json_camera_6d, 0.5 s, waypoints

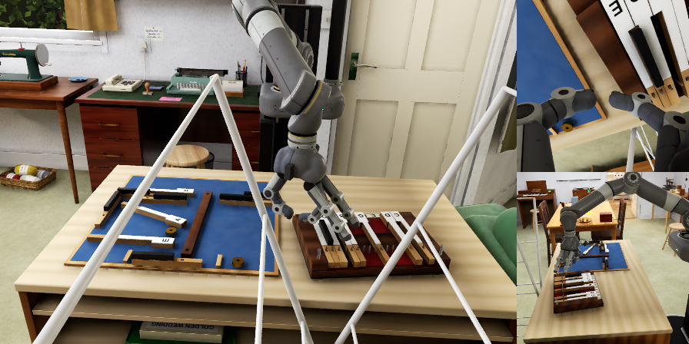R 85 104 944, -3 91 41, 87 22 -43, 14, tips 0 -20 158, 30 125 157, 0 17 160, -30 125 157. Base. Camera 570, 3 -91 -42
{"arm": {"position": [0.085, 0.104, 0.944], "rotation": [0.486, -0.340, 0.805, 0.873, 0.223, -0.433], "gripper": 0.014, "thumb": [0.000, -0.020, 0.158], "index": [0.030, 0.125, 0.157], "middle": [0.000, 0.017, 0.160], "ring": [-0.030, 0.125, 0.157]}, "base": [0.000, 0.000, 0.000]}

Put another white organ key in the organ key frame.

{"arm": {"position": [-0.092, 0.102, 0.937], "rotation": [0.888, -0.145, 0.437, 0.459, 0.359, -0.813], "gripper": 0.014, "thumb": [0.000, -0.020, 0.158], "index": [0.030, 0.125, 0.156], "middle": [0.000, 0.017, 0.160], "ring": [-0.030, 0.125, 0.156]}, "base": [0.000, 0.000, 0.000]}
